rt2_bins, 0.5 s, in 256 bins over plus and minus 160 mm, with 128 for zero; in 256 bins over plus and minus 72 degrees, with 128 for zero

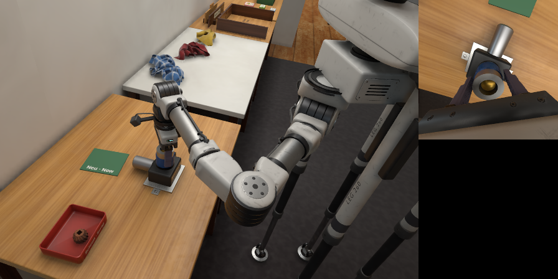R 658 -56 97, 1 -1 -100, 22 -97 1, 67. Base. Camera 661 617 718, -16 -76 -63, -99 12 10

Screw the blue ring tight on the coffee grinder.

0 128 128 128 128 129 228 100 128 128 128
